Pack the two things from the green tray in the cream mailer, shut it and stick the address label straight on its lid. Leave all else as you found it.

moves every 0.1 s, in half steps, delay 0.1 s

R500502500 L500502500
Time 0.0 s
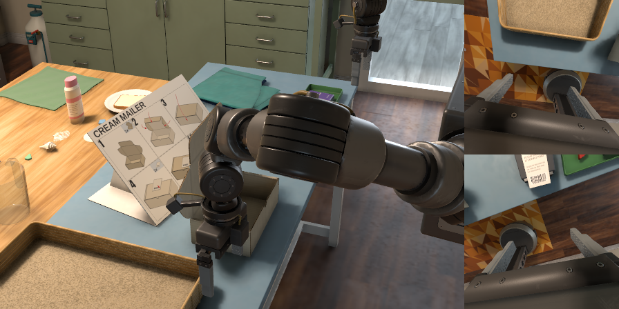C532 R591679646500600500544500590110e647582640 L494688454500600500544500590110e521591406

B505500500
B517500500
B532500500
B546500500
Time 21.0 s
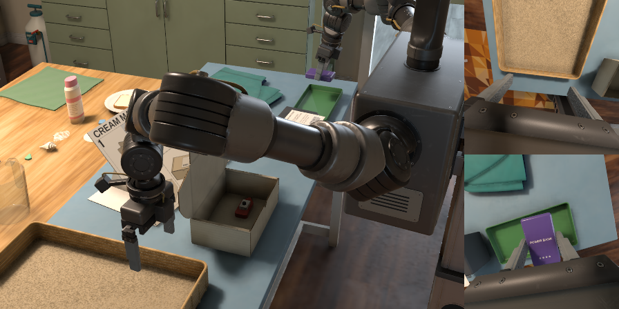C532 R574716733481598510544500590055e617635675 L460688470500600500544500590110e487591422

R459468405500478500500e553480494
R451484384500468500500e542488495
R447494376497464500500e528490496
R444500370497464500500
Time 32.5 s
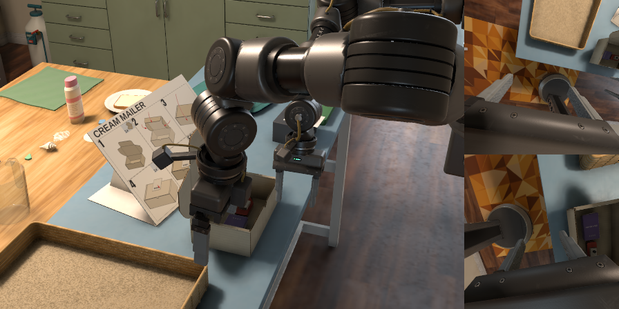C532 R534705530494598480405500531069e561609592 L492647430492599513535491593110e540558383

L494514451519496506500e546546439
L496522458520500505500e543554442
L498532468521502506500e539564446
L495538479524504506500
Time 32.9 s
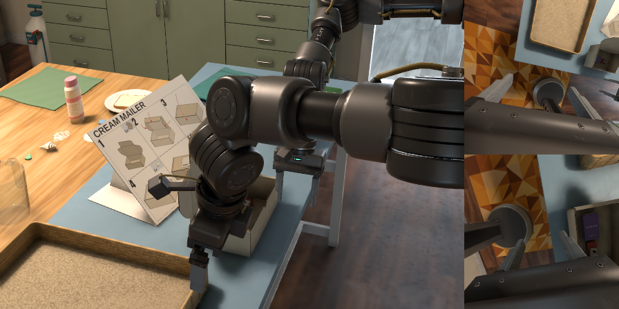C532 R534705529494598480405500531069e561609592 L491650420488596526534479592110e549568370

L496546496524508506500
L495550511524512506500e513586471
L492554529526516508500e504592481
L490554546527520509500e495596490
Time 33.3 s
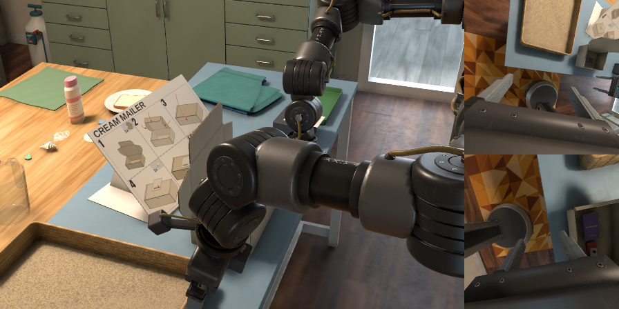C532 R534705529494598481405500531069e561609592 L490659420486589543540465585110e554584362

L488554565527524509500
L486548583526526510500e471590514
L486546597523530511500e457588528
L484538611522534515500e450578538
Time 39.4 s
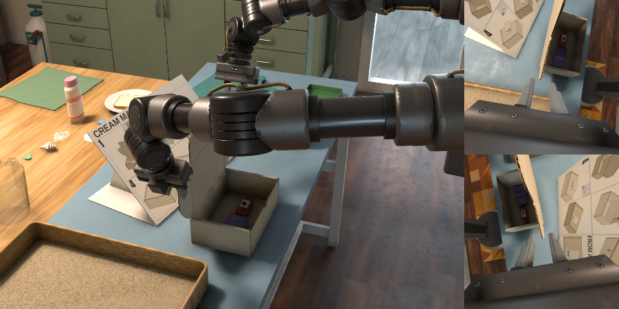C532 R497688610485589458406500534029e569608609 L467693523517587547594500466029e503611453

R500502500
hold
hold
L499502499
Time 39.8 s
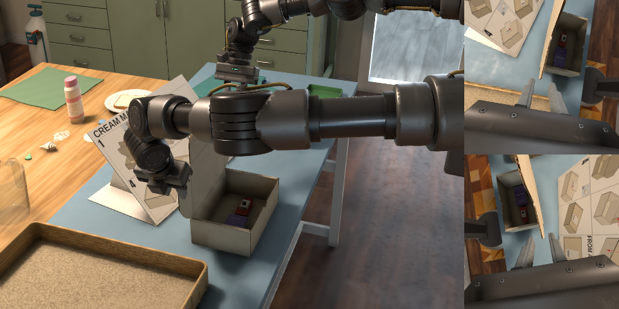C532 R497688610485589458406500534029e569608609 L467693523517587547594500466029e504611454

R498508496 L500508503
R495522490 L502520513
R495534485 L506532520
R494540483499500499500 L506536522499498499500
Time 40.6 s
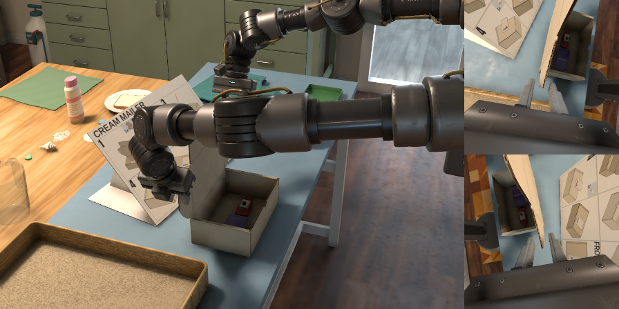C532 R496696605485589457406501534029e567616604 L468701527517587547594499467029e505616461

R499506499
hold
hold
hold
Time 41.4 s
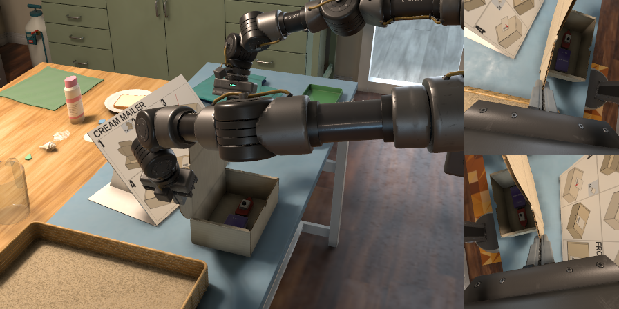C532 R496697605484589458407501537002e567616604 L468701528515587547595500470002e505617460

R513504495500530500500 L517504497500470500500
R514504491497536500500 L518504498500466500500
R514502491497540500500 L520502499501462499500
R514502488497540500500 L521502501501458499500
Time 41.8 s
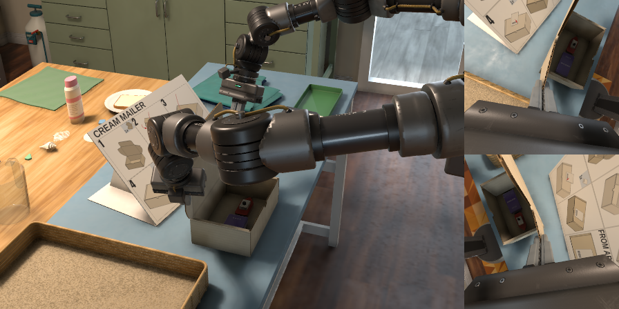C532 R498697603475590463417500556002e574612616 L471701527504587549600501491002e504619449

R514502488497542500500 L523502502501456499500e501508458
R514502485497544500500 L523502505501458499500e502506472
R512502484497544500500 L521502506501458499500e502506483
R509502484497542500500 L523502508500458500500
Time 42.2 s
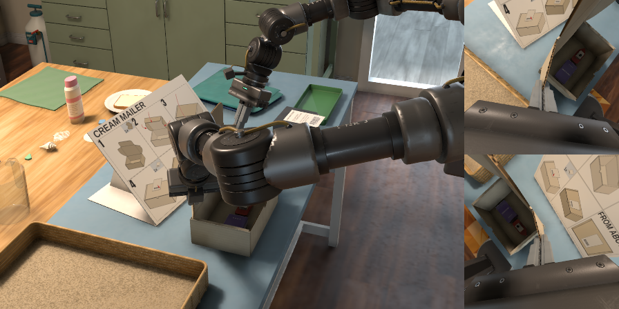C532 R501697601465589472437500578002e583614627 L476701527490587548598500520002e505622440

R509502481497542500500 L523504508500458500500
R509502481499542501500 L522502509500458500500
R508502480499542501500e506502505 L522502512500458500500
R505502480497542500500 L520504513500458500500
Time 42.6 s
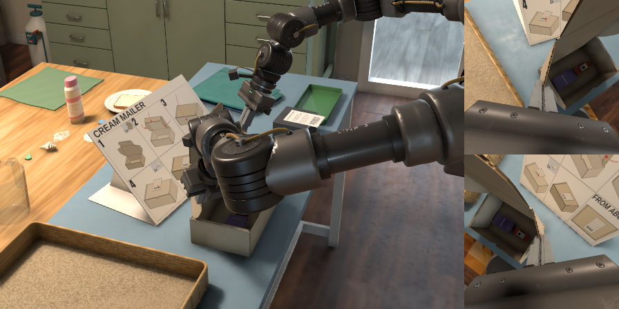C532 R503697598458589484463500593002e587617631 L480701529476587543588501548002e506625439

R505502480497542500500 L519504515500458500500
R504502479499542501500 L518504516501458501500
R504504479500540503500 L519504518501458501500e502502551
R504504479500540503500 L519506518503458503500
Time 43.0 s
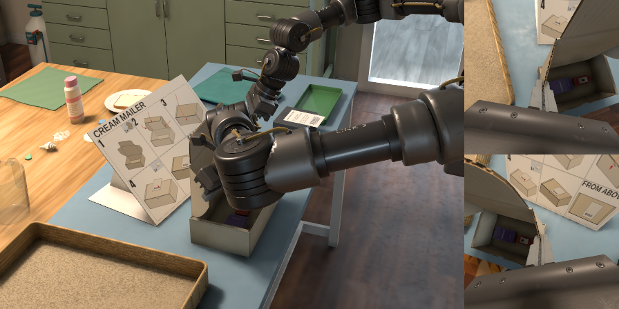C532 R504697595454589497492500600002e586618629 L483701531463586535570501572002e506628445

R505506477500538506500 L519508515503462506500
R508508477500536511500 L520510513505464510500
R511512477503534517500e491514486 L523514513508466515500
R516516477504530523500 L524518512511468521500
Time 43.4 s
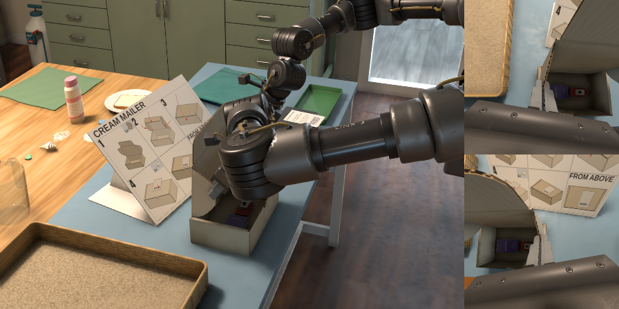C532 R505698591450586510518499598002e583622626 L487702534451583526548501588002e508631455

R519520477507524528500 L526522508512474525500
R522524479507518531500 L526526505514482529500e525552518
R523528481508510535500 L526530502514490532500e523552502
R526532481510504536500e519520512 L524534498513496536500e513530498
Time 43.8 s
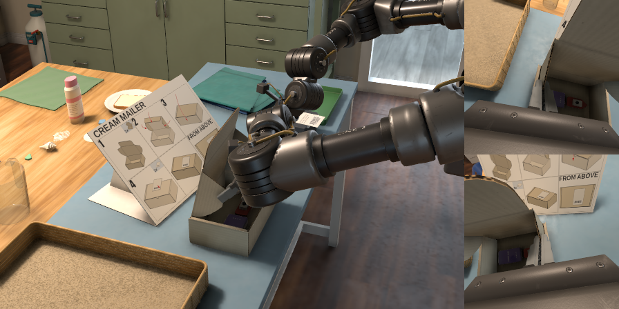C532 R509701587437574523535500594002e584628624 L492706535433571523532500595002e512639462

R528534482511500535500 L524534495513500536500e500496514
R525534485511498532500 L520534494510502534500e497474538
R522534491511496527500e449458461 L515532495508502529500e503478549
R515528495509496520500e453468456 L508526497505502521500e506488541
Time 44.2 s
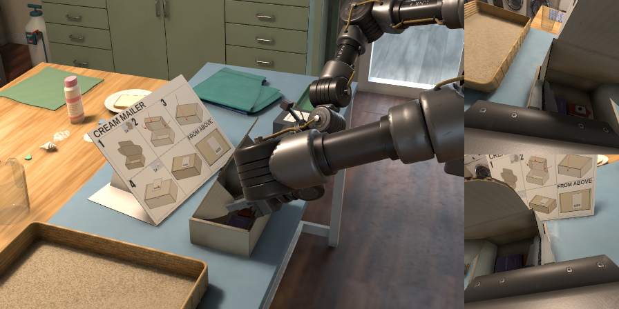C532 R514706584422555530537502593002e583629623 L496712534418551527531499595003e514641465

R508520497506496514500e469486466 L504518498502502516500e504496528
R504520493503496508500e492518482 L503514500500502511500e505498521
R505518494503498508500e511546494 L504514501500502511500e505500518
R505520489503496508500e531578499 L504514501503500511500
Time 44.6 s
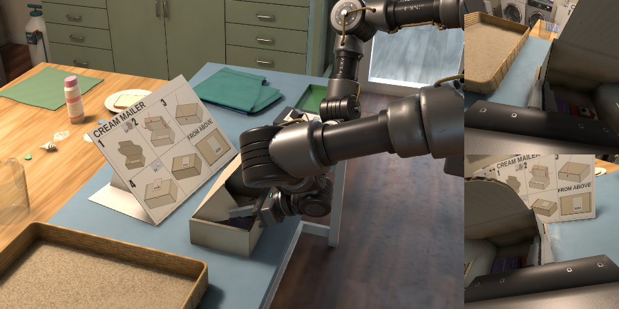C532 R515709584416545531536502593002e576627615 L497714533413540529531499595002e515639473

R505518494503496508514e551604501 L504514501503502511500
R507512501504498507500e548588501
Re528544502 L500506503499502504500
hold
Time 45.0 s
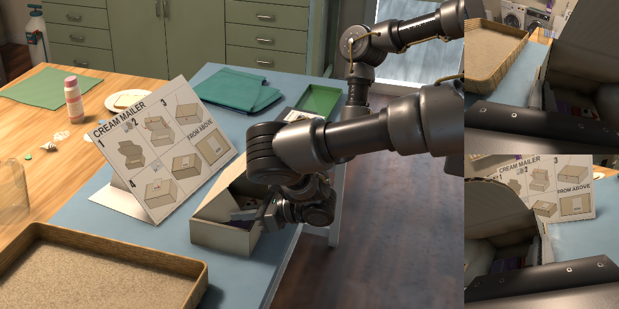C532 R517711584414540532536502593012e583644614 L498716533411534530532498595002e517640477

hold
hold
hold
R506502500498498496500
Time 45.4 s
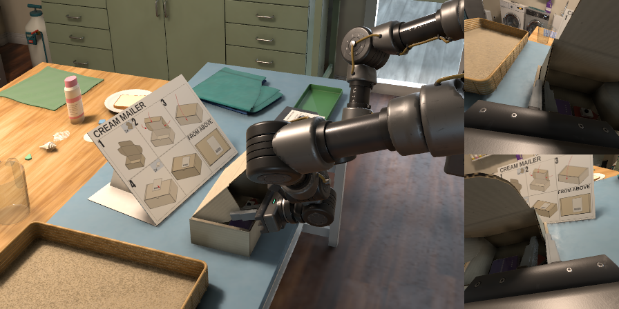C532 R517711584414540532535501594016e585646614 L497716533411534531532499595002e517640478

R515496495497500492500e513492524
R524492492494500480500e534492546
R531492491491500472500
R527490501489496471500
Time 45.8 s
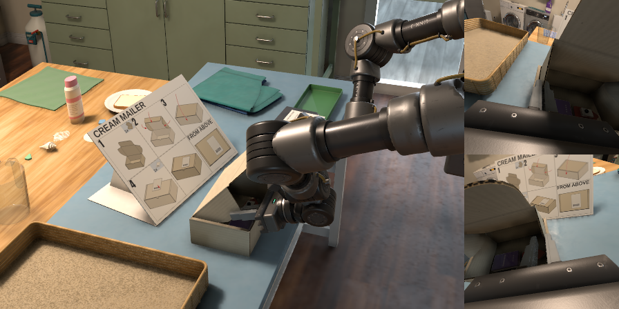C532 R520710582418548531536501593016e588646618 L497716533411534531532499595002e517640478

R522490515489490476500e618538570
R518490528492488479500e615540553
R515490531494486480500
R511488529495486479500 L500504500
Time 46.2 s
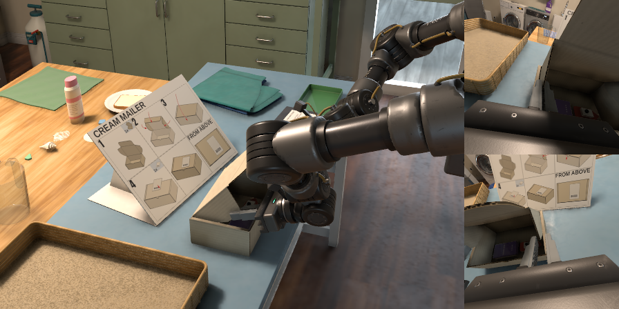C532 R524708585426563523531501595016e608652631 L497716534411534531532499595002e517640478

R509488528495486479500
R511484527497486480484
R506466520497478486500
R500442511500468492500
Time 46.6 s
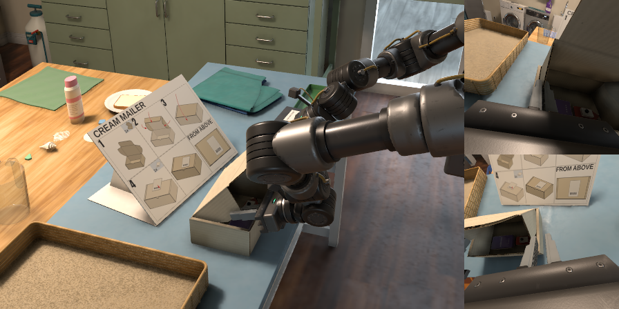C532 R526704590432572514521501598013e619659631 L497716533411534531532499595002e517640478

R496424507500462494500
R496420502500462494500
R494422500500460494500
R494428492501460496500
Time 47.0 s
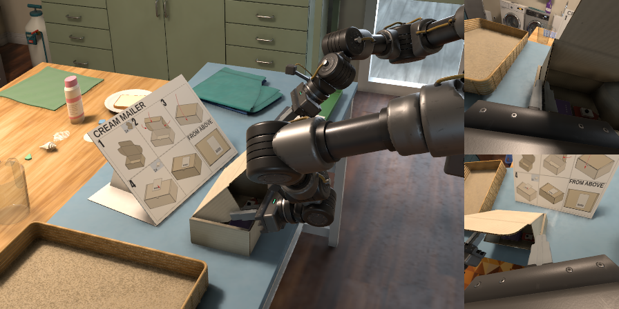C532 R526688591433575498497500600000e617651636 L497716534411534531532499595002e517640478

R491440480501460496500
R485450467501462496500
R479466450500474497500e449454496
R474480437500488497500e437458485
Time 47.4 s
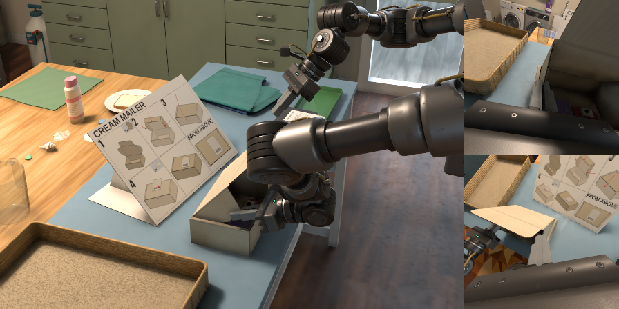C532 R524677587438576481471500596000e612642639 L497716534411534531532499595002e517640478

R472490427e431466474
R471496423e428468468
R469504425e432476464
R468510432
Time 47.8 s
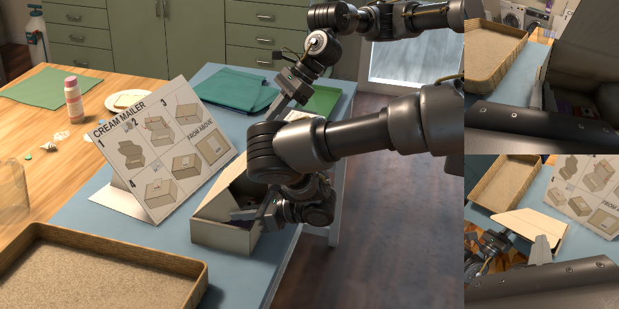C532 R519674573439577480469500595000e600636635 L497716534411534531532499595002e518640478

R470518447
R473524461
R474530473
R475532477
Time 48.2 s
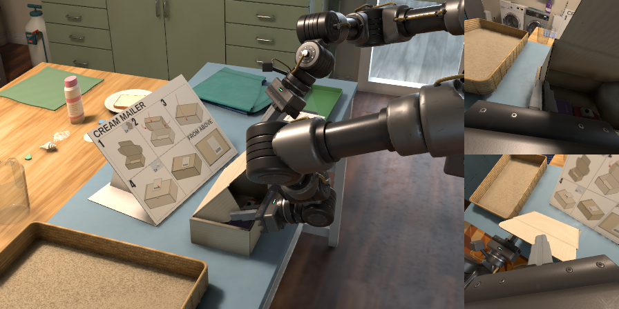C532 R513678563439577480469500595000e591636627 L497716533411534531532499595002e517640478

R483524486
R493510493
hold
hold
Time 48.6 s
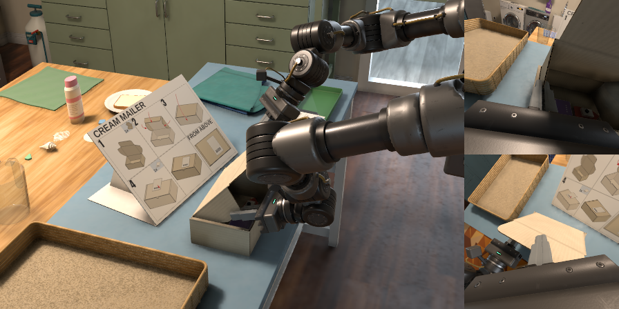C532 R510681560439577480469500595000e589639623 L497716533411534531532499595002e517640478

hold
hold
hold
R501502501
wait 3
R511514497
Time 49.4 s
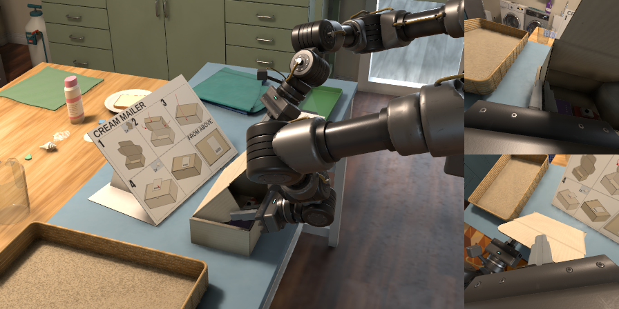C532 R510681560439577480469500595000e589639624 L497716533411534531532499595002e517640478

R521524492
R528532491
R525536491
R522544488
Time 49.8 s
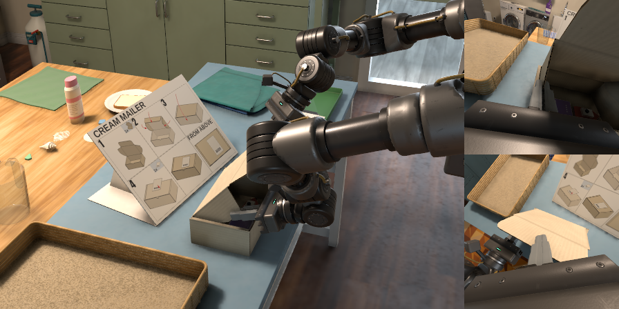C532 R514685559439577480469500595000e591642624 L498716533411534531532499595002e518640478

R519552485
R515556481
R509558481
R500556489
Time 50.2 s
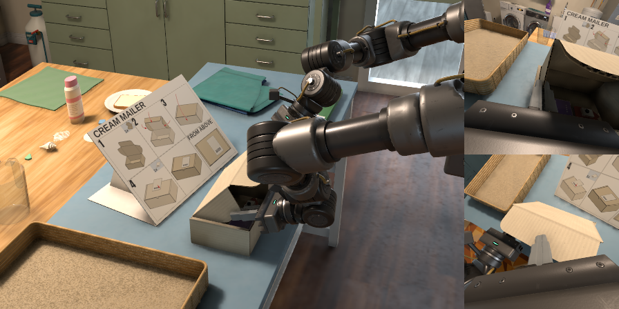C532 R517693556439577480469500595000e595648623 L498717533411533531532499595002e518640478

R491550495
R483546501
R482540502
R480532503
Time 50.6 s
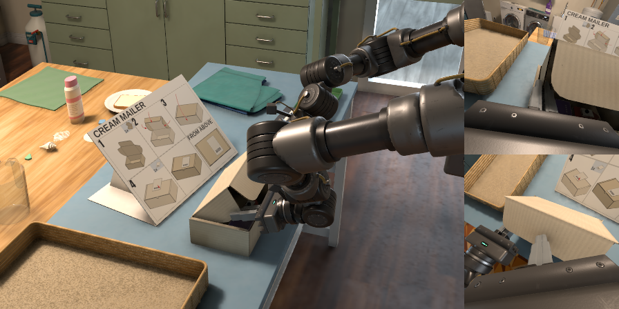C532 R515702556439577480469500595000e597654621 L497717534411533531532499595002e518640478

R483524503
R487518502
R493512502
R506502497e496490504
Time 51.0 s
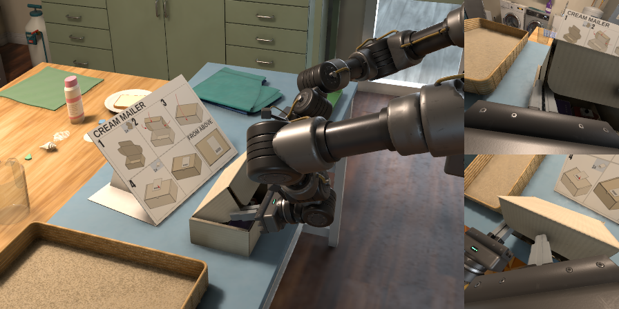C532 R512705557439577480469500595000e597655620 L497717533411534531532499595002e518640478

R517490494e496486510
R522482491
R521478492 L500502500500500500514
R513484495
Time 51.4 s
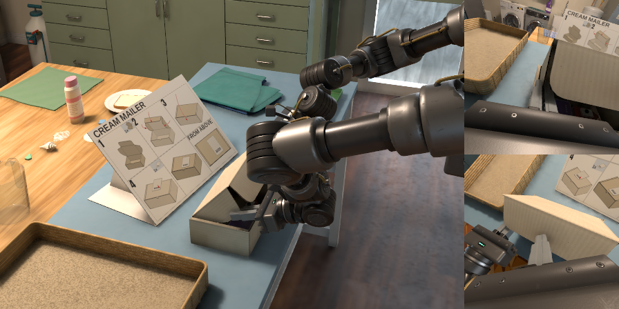C532 R516702556439577480469500595000e597654621 L497716533411534531532499595002e517640478

hold
hold
hold
hold
L503502500499500499500
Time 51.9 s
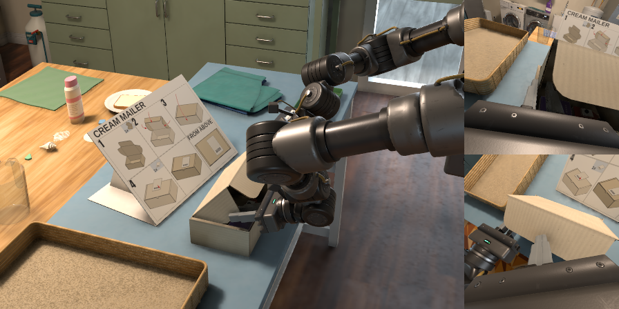C532 R517700555439577480469500595000e597653621 L497716534411534531532499595016e517640478

L513498495495500490500
L525494491492500482500
L536490487491500475500
L540490483491500472500
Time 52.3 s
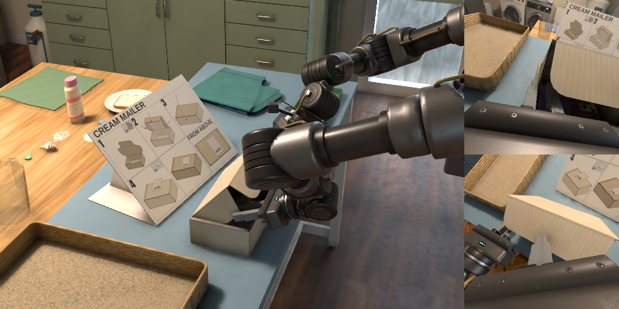C532 R517700555439577480469500595000e597653621 L501715533414542529532500595016e516641473

L527488474489506471500
L511490461488512469500
L493486449488518469500
L480482445486524471500e506514371
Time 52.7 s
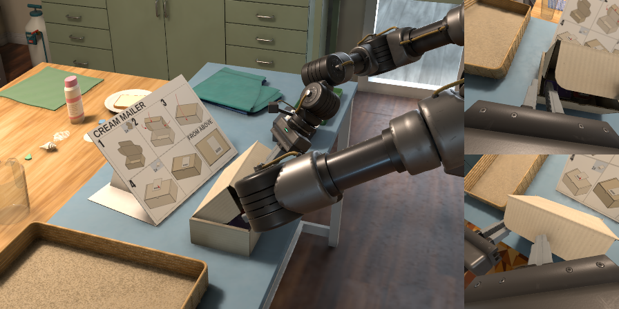C532 R517700555439577480469500595000e597653621 L506712527426561529536500593016e515647454

L467470450486530471500e509508394
L458460466483534471484
L442450492481534474500
L430442522477532475500
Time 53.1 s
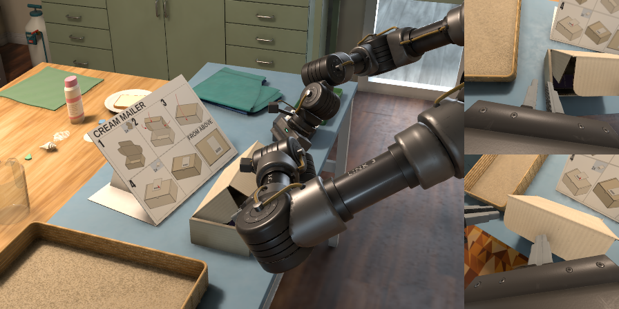C532 R517700555439577480469500595000e597653621 L499705518447577535555500584016e516649433

L432446552475532477500
L443460570475532477500e459404596
L455480584474534478500e471412616
L465498593475532480500e489430635
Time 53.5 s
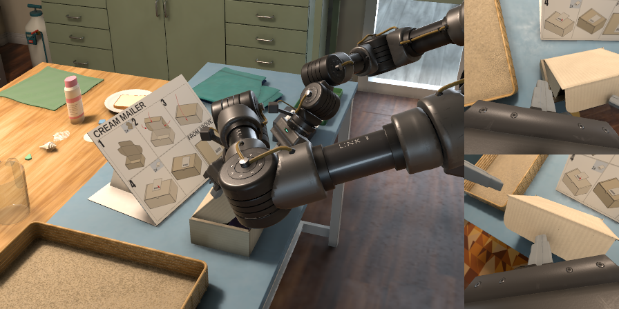C532 R517700555439577480469500595000e597653621 L487695528467589531572503569000e508635443

L481514597478532479500e508450650
L485520598480528481500e524440659
L486522594484522485500e541444659
L487526587490514493500e554464652
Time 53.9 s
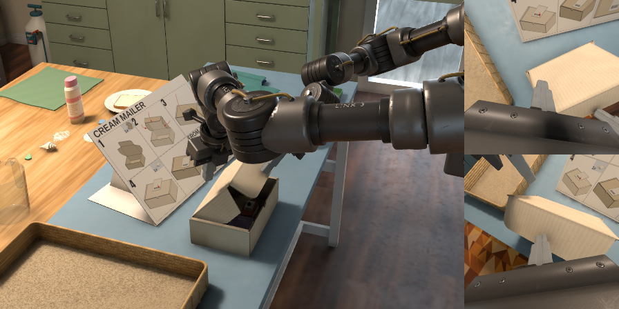C532 R517700555439577480469500595000e597653621 L482698547486597522585501552000e509623471

L493534578494508497500e571482638
L502546565e576504615
L511556549
L522568535
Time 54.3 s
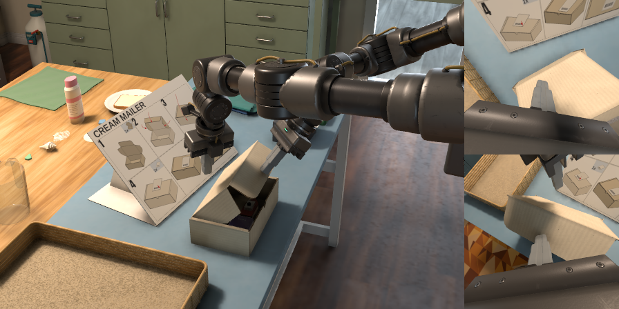C532 R517700555439577480469500595000e597653621 L482704561490598519588500547000e522619499

R497508500 L523564525e555536546
R493518502 L516544515e520516513
R489528503 L506522505e491498492
R486534503500500500500 L503510500e482492484
